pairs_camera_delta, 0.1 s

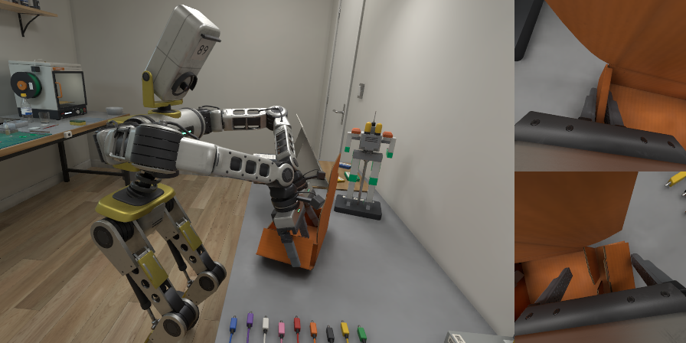R 112 197 760, 30 91 28, -33 38 -86, 108. L 201 165 979, 49 87 7, -37 28 -89, 14. Base. Camera 488, 6 -94 -33

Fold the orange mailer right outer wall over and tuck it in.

R: position x=-6 y=+17 z=-7 rotation rx=+4.0 ry=-0.6 rz=-1.7 grip=-1 | L: position x=+1 y=+9 z=+5 rotation rx=-0.1 ry=+0.2 rz=-0.8 grip=-1 | base forward=+0 left=+0 turn_left=+0.0
